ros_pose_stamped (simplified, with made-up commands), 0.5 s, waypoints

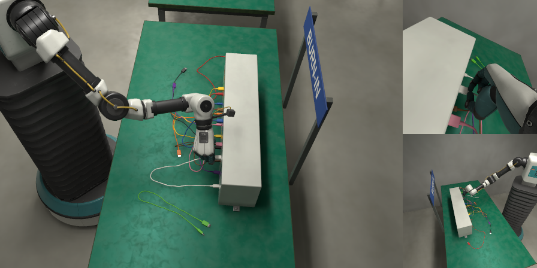R 317 -695 109, 16 -19 -97, -75 -66 1, 0, tips 15 38 107, 19 51 108, 7 45 63, -10 43 56, -22 42 51. Base. Camera -227 -1219 1344, 39 43 -82, 77 -64 3
pose: {position: {x: 0.3170, y: -0.6948, z: 0.1086}, orientation: {x: 0.905, y: -0.407, z: 0.114, w: 0.055}}
gripper: {position: 0.0000}
thumb: {thumb_x: 0.0151, thumb_y: 0.0382, thumb_z: 0.1069}
index: {index_x: 0.0190, index_y: 0.0515, index_z: 0.1085}
middle: {middle_x: 0.0068, middle_y: 0.0453, middle_z: 0.0627}
ring: {ring_x: -0.0097, ring_y: 0.0426, ring_z: 0.0557}
little: {little_x: -0.0218, little_y: 0.0417, little_z: 0.0508}
base: {forward: 0.0000, left: 0.0000, turn_left: 0.000}

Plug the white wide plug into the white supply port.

pose: {position: {x: 0.3176, y: -0.6956, z: 0.1089}, orientation: {x: 0.905, y: -0.404, z: 0.120, w: 0.056}}
gripper: {position: 0.0003}
thumb: {thumb_x: 0.0204, thumb_y: 0.0588, thumb_z: 0.0927}
index: {index_x: 0.0240, index_y: 0.0315, index_z: 0.0926}
middle: {middle_x: 0.0068, middle_y: 0.0445, middle_z: 0.0633}
ring: {ring_x: -0.0099, ring_y: 0.0421, ring_z: 0.0562}
little: {little_x: -0.0215, little_y: 0.0417, little_z: 0.0508}
base: {forward: 0.0002, left: 0.0000, turn_left: 0.000}
